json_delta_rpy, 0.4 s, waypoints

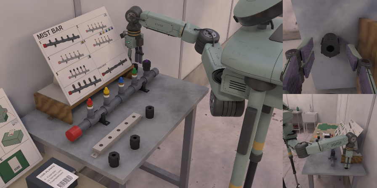R 786 -214 59, 1 0 -100, 11 99 0, 57. Base. Camera -69 1019 798, 47 -71 -53, -83 -55 0

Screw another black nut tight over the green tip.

{"arm": {"position": {"x": -0.1, "y": 0.8, "z": -21.9}, "rotation": {"roll": 0.2, "pitch": 0.1, "yaw": -1.3}}, "base": {"forward": 0.0, "left": 0.1, "turn_left": 0.0}}
